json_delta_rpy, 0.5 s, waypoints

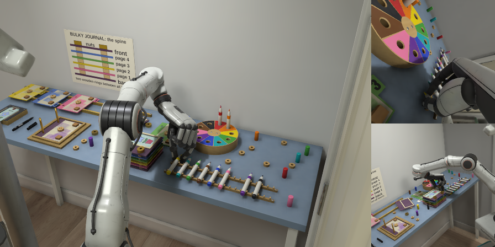R 517 265 28, -40 -26 -88, 43 -90 8, 0, tips 29 50 178, 30 78 175, 8 57 90, -14 54 83, -31 53 78. Base. Camera -168 -559 811, 56 65 -52, 75 -66 0

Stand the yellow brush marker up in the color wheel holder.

{"arm": {"position": {"x": 2.7, "y": -0.5, "z": 25.4}, "thumb": {"thumb_x": 0.8, "thumb_y": 4.7, "thumb_z": -1.2}, "index": {"index_x": -0.3, "index_y": -4.3, "index_z": -1.7}, "middle": {"middle_x": 0.0, "middle_y": -0.8, "middle_z": 0.7}, "ring": {"ring_x": -0.3, "ring_y": 0.1, "ring_z": -0.1}, "little": {"little_x": 0.7, "little_y": 0.2, "little_z": 0.2}}, "base": {"forward": -0.3, "left": 0.3, "turn_left": 0.0}}
